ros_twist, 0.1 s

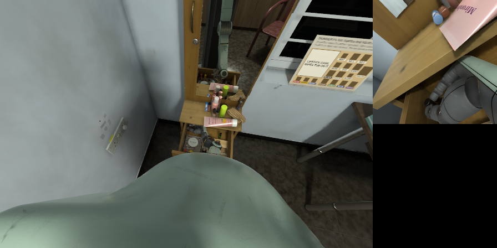R 628 124 53, 14 94 -32, 95 -21 -22, 1, tips 19 41 149, 21 70 150, 8 53 83, -14 48 74. Base. Camera 96 16 1005, 50 13 -86, 25 -97 0

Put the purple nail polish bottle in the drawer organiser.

twist: {linear: {x: 0.000, y: 0.000, z: 0.000}, angular: {x: 0.00, y: 0.00, z: 0.00}}
gripper: {position: 0.000}
thumb: {thumb_x: 0.000, thumb_y: 0.000, thumb_z: 0.000}
index: {index_x: 0.000, index_y: 0.000, index_z: 0.000}
middle: {middle_x: 0.000, middle_y: 0.001, middle_z: -0.014}
ring: {ring_x: 0.000, ring_y: 0.000, ring_z: -0.011}
cmd_vel: {linear: {x: 0.000, y: 0.000}, angular: {z: 0.00}}
